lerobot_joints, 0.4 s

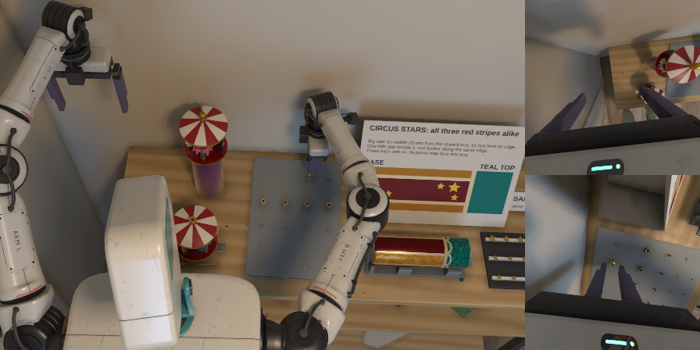R joints 91 31 -100 51 -83 83 -72, 614 -303 87, 0 0 -100, -100 -3 0, 29. L joints 133 14 -132 44 -42 103 -160, 559 215 398, 0 0 -100, 0 -100 0, 128. Torso joints 334. Base. Camera -253 -147 1483, 51 -1 -86, 2 -100 3
{"right_j1.pos": 91.0, "right_j2.pos": 30.9, "right_j3.pos": -100.2, "right_j4.pos": 50.7, "right_j5.pos": -83.1, "right_j6.pos": 82.9, "right_j7.pos": -72.3, "right_grip.pos": 22, "left_j1.pos": 133.0, "left_j2.pos": 13.6, "left_j3.pos": -132.3, "left_j4.pos": 43.8, "left_j5.pos": -41.7, "left_j6.pos": 102.6, "left_j7.pos": -160.4, "left_grip.pos": 100, "t1.pos": 333.7, "forward.pos": 0.0, "left.pos": 0.0, "turn_left.pos": 0.0}

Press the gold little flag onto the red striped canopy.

{"right_j1.pos": 89.4, "right_j2.pos": 30.4, "right_j3.pos": -100.6, "right_j4.pos": 50.3, "right_j5.pos": -83.7, "right_j6.pos": 81.3, "right_j7.pos": -70.1, "right_grip.pos": 22, "left_j1.pos": 133.0, "left_j2.pos": 13.5, "left_j3.pos": -132.3, "left_j4.pos": 43.7, "left_j5.pos": -41.7, "left_j6.pos": 102.6, "left_j7.pos": -160.4, "left_grip.pos": 100, "t1.pos": 333.7, "forward.pos": -0.2, "left.pos": 0.1, "turn_left.pos": 0.0}
